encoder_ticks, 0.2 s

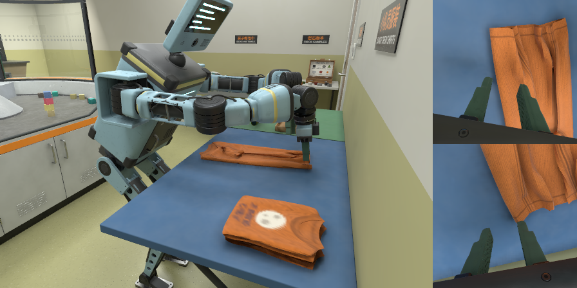R joints 120 12 -78 57 -100 87 -138, 682 -78 72, 15 12 -98, -5 99 11, 35. L joints 117 27 -73 85 85 -87 41, 606 95 93, 13 -25 -96, -28 -94 21, 35. Torso joints 318. Base. Camera 705 -1007 439, -34 87 -35, 93 36 0
3412,2186,1159,2695,912,3034,473,35,3376,2358,1214,3013,3015,1058,2514,35,318,0,0,2048

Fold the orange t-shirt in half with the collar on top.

3407,2190,1164,2689,920,3032,463,35,3382,2307,1204,2911,2985,1060,2552,35,318,0,0,2048
